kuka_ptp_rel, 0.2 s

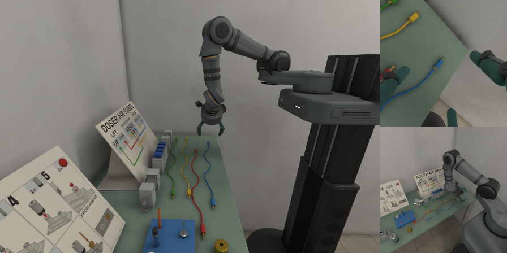R joints 21 -39 61 128 113 -47 115, 452 -172 121, -2 -68 -74, -2 -74 68, 109. Torso joints 966. Base. Camera 540 780 477, 2 -94 -34, -100 -2 1

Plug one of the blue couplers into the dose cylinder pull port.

PTP_REL {A1 1.46, A2 -0.66, A3 3.05, A4 -1.74, A5 -2.29, A6 -0.09, A7 1.89}
GRIP(68.6)
